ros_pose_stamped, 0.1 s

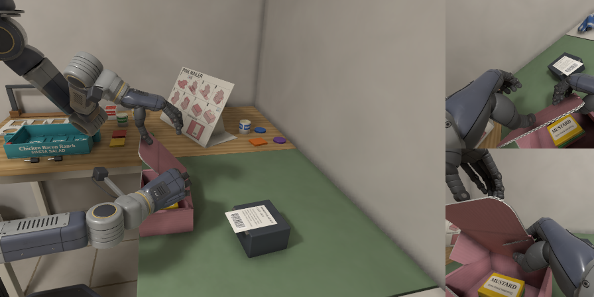R 482 -41 134, 30 81 -50, 84 3 55, 4, tips 13 35 123, 20 54 125, 5 54 125, -12 55 121, -28 53 110. L 462 14 245, 31 -2 -95, -95 6 -31, 63, tips 22 -10 125, 21 -88 126, 4 -88 125, -13 -89 121, -28 -91 109. Base. Camera 428 -674 554, 25 85 -45, 96 -26 4
right_pose: {position: {x: 0.4816, y: -0.0413, z: 0.1340}, orientation: {x: -0.503, y: -0.706, z: -0.480, w: 0.132}}
right_gripper: {position: 0.0042}
right_thumb: {thumb_x: 0.0134, thumb_y: 0.0349, thumb_z: 0.1229}
right_index: {index_x: 0.0198, index_y: 0.0537, index_z: 0.1251}
right_middle: {middle_x: 0.0050, middle_y: 0.0544, middle_z: 0.1246}
right_ring: {ring_x: -0.0119, ring_y: 0.0551, ring_z: 0.1211}
right_little: {little_x: -0.0280, little_y: 0.0532, little_z: 0.1099}
left_pose: {position: {x: 0.4625, y: 0.0144, z: 0.2454}, orientation: {x: -0.676, y: 0.720, z: -0.115, w: 0.106}}
left_gripper: {position: 0.0634}
left_thumb: {thumb_x: 0.0220, thumb_y: -0.0099, thumb_z: 0.1245}
left_index: {index_x: 0.0210, index_y: -0.0884, index_z: 0.1257}
left_middle: {middle_x: 0.0040, middle_y: -0.0883, middle_z: 0.1255}
left_ring: {ring_x: -0.0126, ring_y: -0.0893, ring_z: 0.1213}
left_little: {little_x: -0.0278, little_y: -0.0907, little_z: 0.1087}
base: {forward: 0.0000, left: 0.0000, turn_left: 0.000}

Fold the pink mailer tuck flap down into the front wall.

right_pose: {position: {x: 0.4822, y: -0.0408, z: 0.1296}, orientation: {x: -0.506, y: -0.706, z: -0.478, w: 0.136}}
right_gripper: {position: 0.0000}
right_thumb: {thumb_x: 0.0186, thumb_y: 0.0680, thumb_z: 0.1058}
right_index: {index_x: 0.0196, index_y: 0.0336, index_z: 0.1150}
right_middle: {middle_x: 0.0043, middle_y: 0.0438, middle_z: 0.1200}
right_ring: {ring_x: -0.0115, ring_y: 0.0527, ring_z: 0.1203}
right_little: {little_x: -0.0288, little_y: 0.0509, little_z: 0.1092}
left_pose: {position: {x: 0.4638, y: 0.0162, z: 0.2451}, orientation: {x: -0.678, y: 0.718, z: -0.113, w: 0.106}}
left_gripper: {position: 0.0684}
left_thumb: {thumb_x: 0.0158, thumb_y: -0.0057, thumb_z: 0.1247}
left_index: {index_x: 0.0213, index_y: -0.0887, index_z: 0.1259}
left_middle: {middle_x: 0.0041, middle_y: -0.0884, middle_z: 0.1255}
left_ring: {ring_x: -0.0126, ring_y: -0.0892, ring_z: 0.1213}
left_little: {little_x: -0.0279, little_y: -0.0909, little_z: 0.1091}
base: {forward: 0.0001, left: 0.0001, turn_left: 0.000}
